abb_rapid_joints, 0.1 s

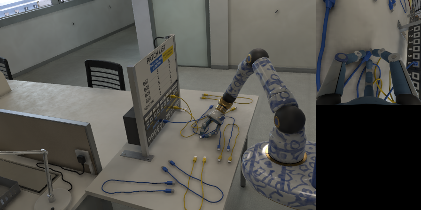R joints 60 57 13 97 -135 -57 95, 473 -198 18, 41 67 -62, 90 -19 39, 20, tips 0 -16 146, 16 10 147, -15 12 146. Torso joints 530. Base. Camera 64 1072 938, 41 -78 -47, -91 -41 -12
MoveAbsJ [59.8,57.4,13.5,96.6,-134.6,-56.9,95.1], vmax, fine, tool0;
g_MoveTo 20.2;
Set_thumb [0.0,-16.1,145.6];
Set_index [16.3,9.5,147.1];
Set_middle [-15.4,11.7,146.3];
Set_torso [529.9];
Set_base [0.0,0.0,0.0];

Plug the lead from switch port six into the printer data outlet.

MoveAbsJ [59.7,57.8,13.5,96.5,-134.5,-56.6,94.8], vmax, fine, tool0;
g_MoveTo 5.6;
Set_thumb [0.0,-9.1,142.6];
Set_index [4.3,2.5,140.6];
Set_middle [-4.4,2.8,140.4];
Set_base [0.1,0.0,0.0];
